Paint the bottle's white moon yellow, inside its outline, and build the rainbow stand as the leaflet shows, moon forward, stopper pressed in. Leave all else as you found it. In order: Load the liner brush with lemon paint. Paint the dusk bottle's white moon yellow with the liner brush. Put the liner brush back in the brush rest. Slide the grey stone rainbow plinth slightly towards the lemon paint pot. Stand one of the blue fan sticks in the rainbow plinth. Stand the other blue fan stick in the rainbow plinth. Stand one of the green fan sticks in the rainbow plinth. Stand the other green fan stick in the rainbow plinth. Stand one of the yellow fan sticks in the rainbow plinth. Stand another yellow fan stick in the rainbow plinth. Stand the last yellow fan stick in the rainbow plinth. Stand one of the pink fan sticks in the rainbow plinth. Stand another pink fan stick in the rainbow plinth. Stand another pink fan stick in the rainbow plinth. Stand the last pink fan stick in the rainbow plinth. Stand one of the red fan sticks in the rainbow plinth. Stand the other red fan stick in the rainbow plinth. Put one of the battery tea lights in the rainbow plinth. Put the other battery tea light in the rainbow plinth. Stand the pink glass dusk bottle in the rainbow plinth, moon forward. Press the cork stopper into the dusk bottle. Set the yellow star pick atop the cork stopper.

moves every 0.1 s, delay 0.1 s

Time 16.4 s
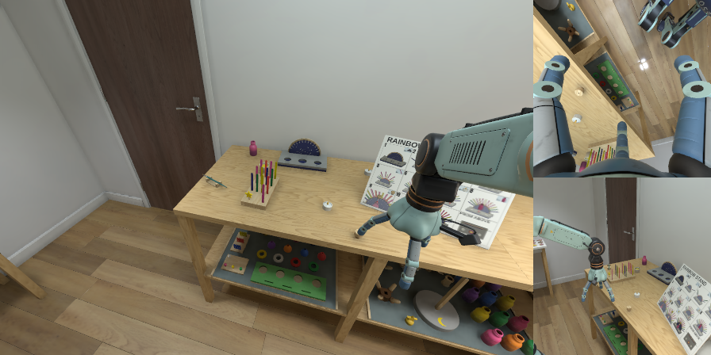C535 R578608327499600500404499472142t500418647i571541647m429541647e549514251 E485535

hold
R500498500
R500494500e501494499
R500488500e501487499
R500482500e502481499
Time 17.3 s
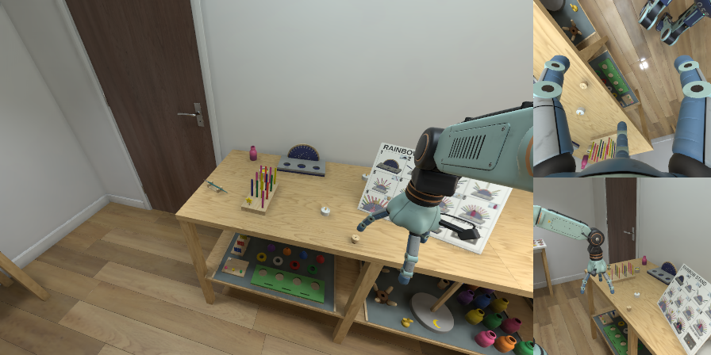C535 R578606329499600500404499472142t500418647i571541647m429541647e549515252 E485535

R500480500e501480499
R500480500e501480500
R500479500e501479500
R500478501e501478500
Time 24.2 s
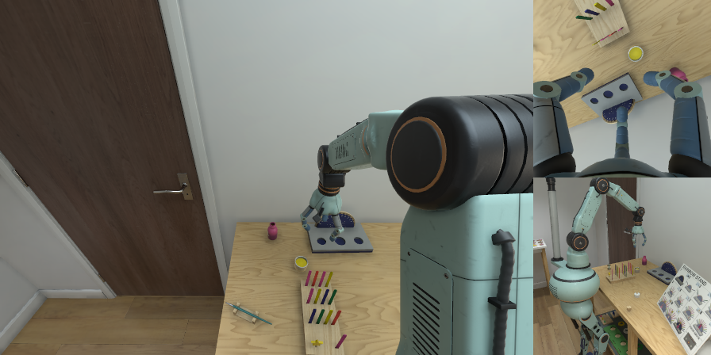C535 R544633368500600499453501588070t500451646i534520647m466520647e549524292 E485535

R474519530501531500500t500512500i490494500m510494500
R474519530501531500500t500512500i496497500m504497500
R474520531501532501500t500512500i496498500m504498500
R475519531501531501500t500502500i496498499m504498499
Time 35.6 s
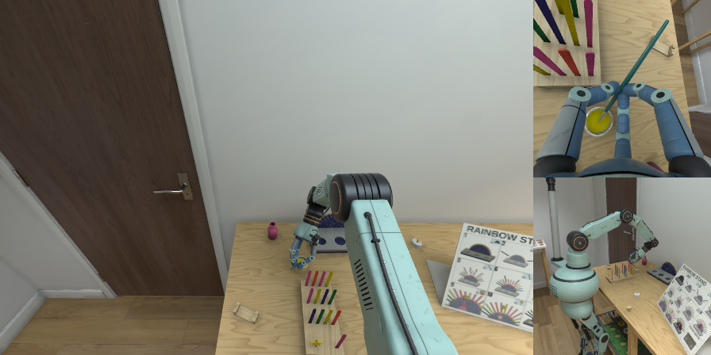C535 R529675361466570438413500549004t500488647i507506645m494506645e551574334 E485535

hold
hold
hold
hold
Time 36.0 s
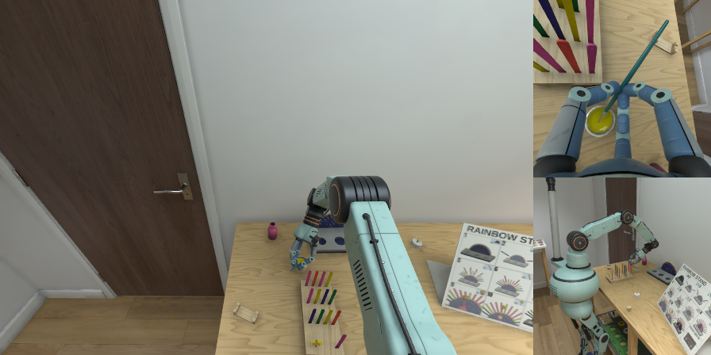C535 R529677362466571438413500549004t500488647i507506645m494506645e551575335 E485535

hold
R499491498
R497483496
R494479497501501499500
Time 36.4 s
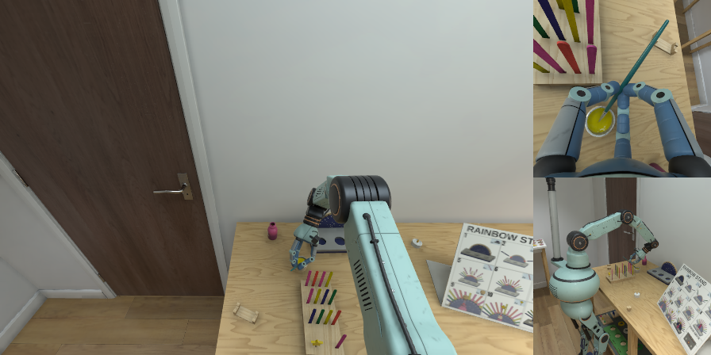C535 R529676361466571438413500549004t500488647i507506645m494506645e551574334 E485535

R489481501502503497500
R479486510503507495500
R469493518504510492500
R461499524506514490500
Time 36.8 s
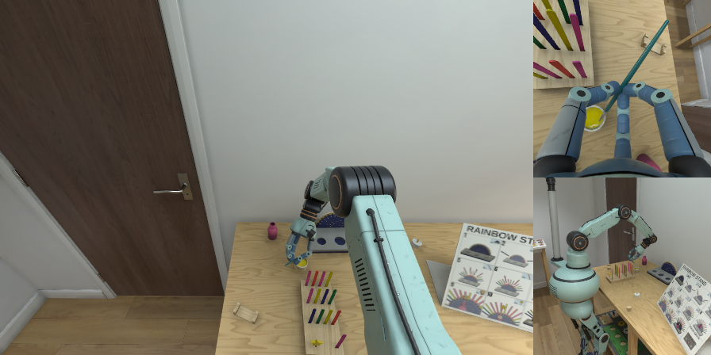C535 R524668363465574442416502553004t500488647i507506645m494506645e548567331 E485535

R453503528508518489500
R451508529509520490500
R453511530509520491500
R455514532509521492500
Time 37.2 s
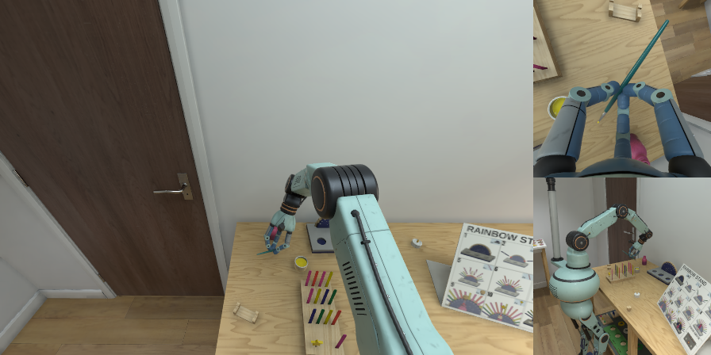C535 R505670374466584458431508572004t500488647i507506645m494506645e538566330 E485535

R458516533509520493500
R462516535509519494500
R469514533508518496500
R477511527507514497500
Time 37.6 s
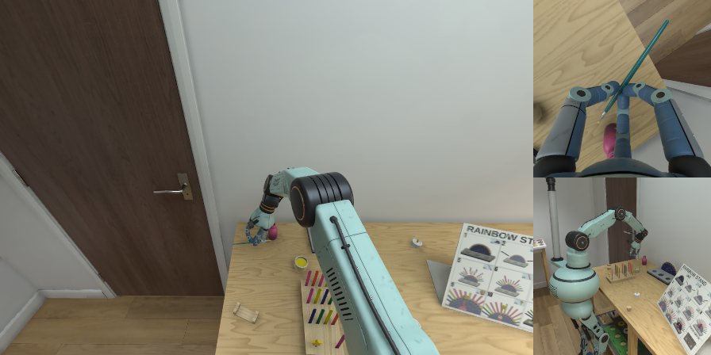C535 R487676388467592478456505589004t500488647i507506645m494506645e529572331 E485535

R486507520505509498500
R494503511503505500500
R498502504
hold
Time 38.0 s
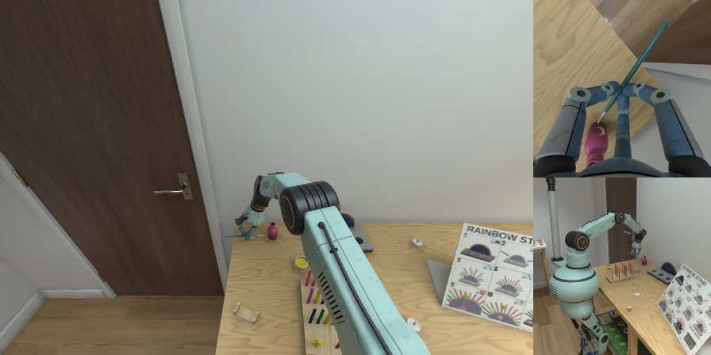C535 R480679397468594489470500595004t500488647i507506645m494506645e525578331 E485535

hold
hold
hold
hold
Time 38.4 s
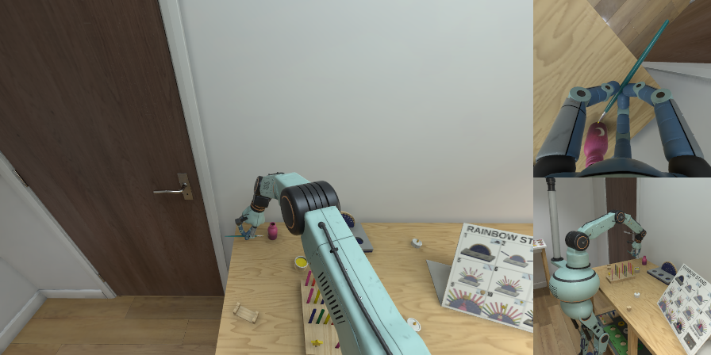C535 R480680397467594490470500595004t500488647i507506645m494506645e525578331 E485535

R505496502498500506500
R509492503496500512500
R512489504495499516500
R512489505495499517500
